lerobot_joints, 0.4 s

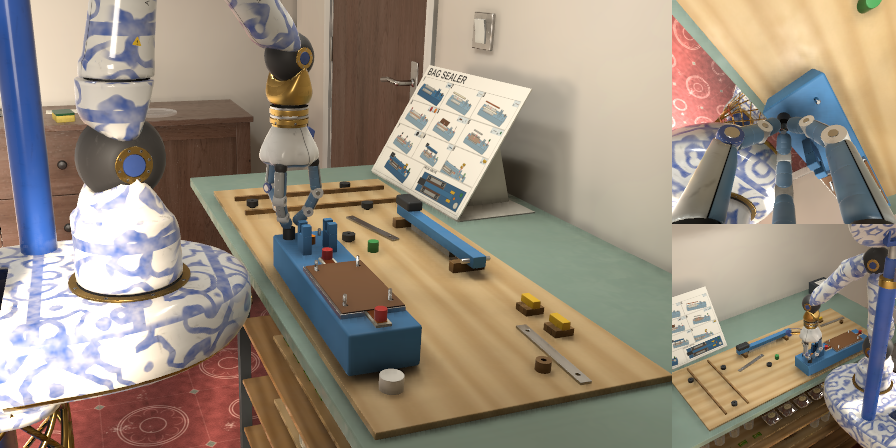R joints -14 1 10 139 -1 40 90, 316 111 106, 0 0 -100, 42 -91 0, 10, tips 0 -13 146, 12 6 146, -11 6 147. Torso joints 526. Base. Camera 13 -951 470, 32 89 -32, 94 -33 2
{"j1.pos": -13.6, "j2.pos": 1.4, "j3.pos": 10.1, "j4.pos": 138.8, "j5.pos": -0.6, "j6.pos": 40.1, "j7.pos": 89.6, "grip.pos": 7, "thumb_x.pos": 0.0, "thumb_y.pos": -13.2, "thumb_z.pos": 146.3, "index_x.pos": 11.7, "index_y.pos": 6.0, "index_z.pos": 146.5, "middle_x.pos": -10.8, "middle_y.pos": 6.3, "middle_z.pos": 146.8, "t1.pos": 525.9, "forward.pos": 0.0, "left.pos": 0.0, "turn_left.pos": 0.0}

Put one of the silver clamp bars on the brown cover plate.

{"j1.pos": -13.6, "j2.pos": 0.0, "j3.pos": 10.1, "j4.pos": 138.2, "j5.pos": -0.2, "j6.pos": 42.0, "j7.pos": 89.2, "grip.pos": 14, "thumb_x.pos": 0.0, "thumb_y.pos": -20.0, "thumb_z.pos": 146.8, "index_x.pos": 17.6, "index_y.pos": 9.9, "index_z.pos": 146.5, "middle_x.pos": -17.5, "middle_y.pos": 10.4, "middle_z.pos": 146.9, "t1.pos": 525.9, "forward.pos": 0.0, "left.pos": -0.2, "turn_left.pos": 0.0}
